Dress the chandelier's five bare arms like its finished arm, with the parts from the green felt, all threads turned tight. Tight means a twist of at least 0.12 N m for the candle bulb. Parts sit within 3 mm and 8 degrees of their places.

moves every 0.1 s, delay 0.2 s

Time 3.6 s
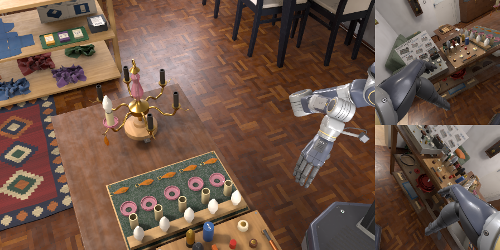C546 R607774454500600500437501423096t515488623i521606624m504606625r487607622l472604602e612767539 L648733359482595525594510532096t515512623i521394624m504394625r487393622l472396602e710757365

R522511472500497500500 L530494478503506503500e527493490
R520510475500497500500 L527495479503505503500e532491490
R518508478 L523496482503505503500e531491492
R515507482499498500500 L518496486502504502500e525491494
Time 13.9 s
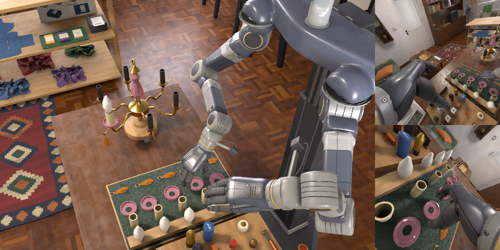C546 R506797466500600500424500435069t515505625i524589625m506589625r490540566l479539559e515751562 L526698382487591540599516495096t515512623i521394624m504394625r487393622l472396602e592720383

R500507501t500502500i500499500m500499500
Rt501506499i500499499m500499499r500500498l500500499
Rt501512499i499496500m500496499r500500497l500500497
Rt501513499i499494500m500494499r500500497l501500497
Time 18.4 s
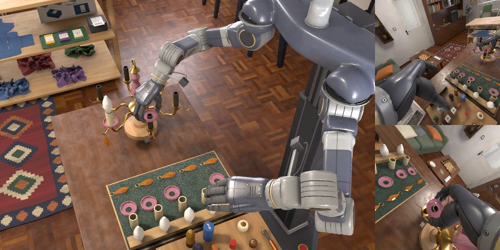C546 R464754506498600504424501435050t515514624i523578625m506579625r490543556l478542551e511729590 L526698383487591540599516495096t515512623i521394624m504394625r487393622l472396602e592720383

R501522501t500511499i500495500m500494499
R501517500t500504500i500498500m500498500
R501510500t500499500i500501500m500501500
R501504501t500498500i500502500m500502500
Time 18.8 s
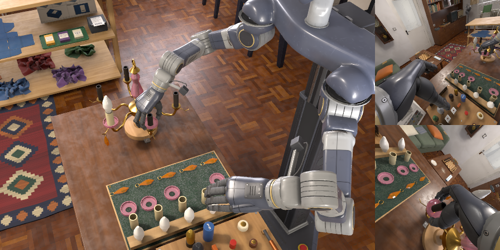C546 R464763506498600504424501435050t515514624i524579625m506579625r490543556l478542551e515734590 L526698383487591540599516495096t515512623i521394624m504394625r487393622l472396602e592720383

R501501501t500497500i500503500m500503500
Rt500496500i500504500m500504500
Rt500494500i500507500m500506500r500498504l501498502
Rt500496500r500499503l501498505
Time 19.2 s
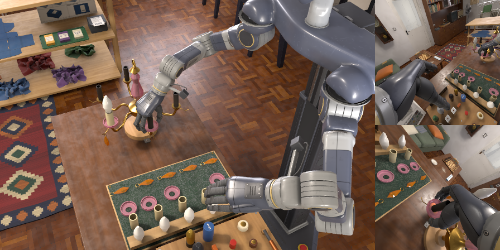C546 R464766506498600504424501435055t515511624i524581625m506582626r490543556l478542551e517735590 L526698382487591540599516495096t515512623i521394624m504394625r487393622l472396602e592720383

Rr500498507l500499504
R501498500r500500504l500499503
R501493501r500500504l500500502
R501486501r500500502
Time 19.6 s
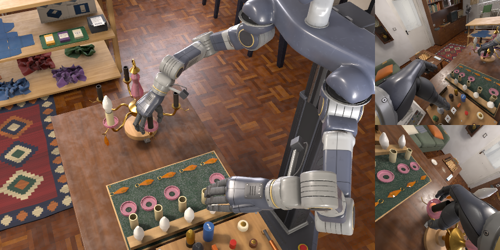C546 R464766506498600504424501435066t515506624i524587625m506587626r490541560l479540555e517735590 L526698383487591540599516495096t515512623i521394624m504394625r487393622l472396602e592720383

R501474501r500500502l500500502
R501465500t500499500i500502500m500502500e482480500
R501466500r500499501l500500502
R502472500i500501500r500499501
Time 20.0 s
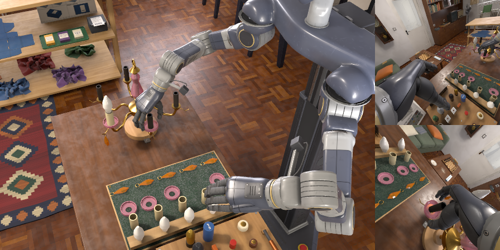C546 R464760506498600504424501435067t515506624i524588625m506587626r490541564l478539557e514733590 L526698383487591540599516495096t515512623i521394624m504394625r487393622l472396602e592720383

R508486496l501500501
R517500491500499500500
R527512486500497500500
R534520482500494500500e505513495
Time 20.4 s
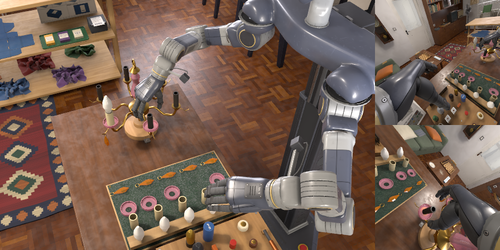C546 R465748505498600504424501435069t515505624i524589625m506589626r490540566l478539559e509727590 L526698383487591540599516495096t515512623i521394624m504394625r487393622l472396602e592720383

R538525480499492499500e507515495
R539527479499491499500e509517493
R540527479499490500500e510517492
R540527479499489500500
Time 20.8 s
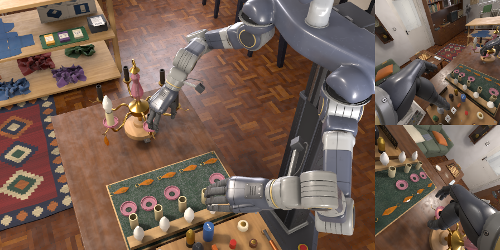C546 R479757497498600503429501429069t515505624i524589625m506589626r490540566l479539559e511732587 L526698382487591540599516495096t515512623i521394624m504394625r487393622l472396602e592720383

R539527479499488499500
R539527479499488499500
R539527479499489499500
R540527479499489499500
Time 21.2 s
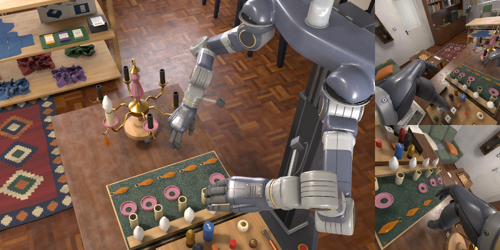C546 R497769487498600502442501418069t515505624i524589625m506589626r490540566l479539559e515740584 L526698382487591540599516495096t515512623i521394624m504394625r487393622l472396602e592720383

R539528479499489499500
R537529480499490499500
R532530483499492499500
R526529487499494499500
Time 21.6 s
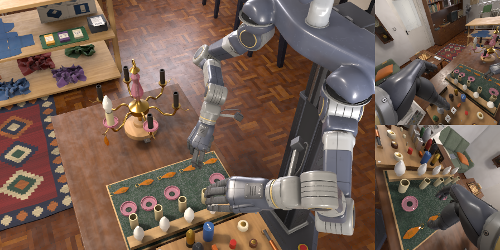C546 R514782478499600501457500410069t515505624i524589625m506589626r490540566l479539559e518746578 L526698382487591540599516495096t515512623i521394624m504394625r487393622l472396602e592720383

R516523492499496500500
R507515497
R503507500
hold
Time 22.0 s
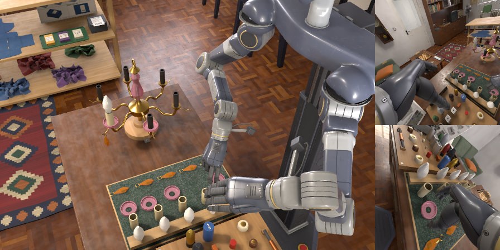C546 R526794471500600500466500406069t515505624i524589625m506589626r490540566l479539559e520750574 L526698382487591540599516495096t515512623i521394624m504394625r487393622l472396602e592720383

R500500501500500500500
hold
R501500501
R501505502
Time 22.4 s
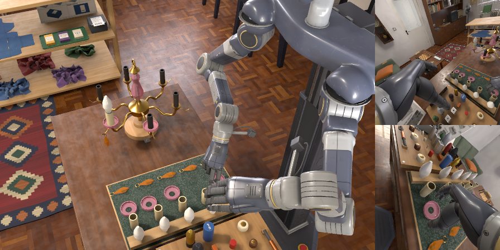C546 R526796471500600500467500406069t515505624i524589625m506589626r490540566l479539559e521750574 L526698382487591540599516495096t515512623i521394624m504394625r487393622l472396602e592720383

R501511502t500504500i500496500m500496500
R501513502t500511500i500488500m500488500
R502512501t501504500i500498500m500498500
R501508501t500501500i500498500m500498500
